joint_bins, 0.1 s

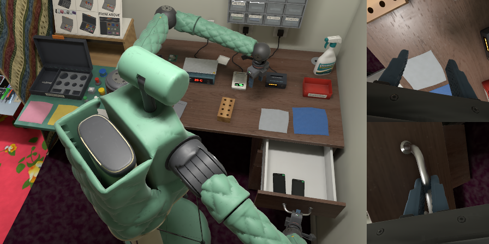R joints 17 79 -78 112 -67 -25 29, 506 -461 49, 76 33 -55, -43 -38 -82, 12. L joints 83 40 -93 106 82 -84 -23, 744 114 354, 0 0 -100, 100 0 0, 60. Torso joints 698. Base. Camera -247 -638 1673, 33 49 -81, 79 -62 -5

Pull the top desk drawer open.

128 128 128 128 127 128 129 0 128 128 128 128 128 128 128 140 128 128 128 128
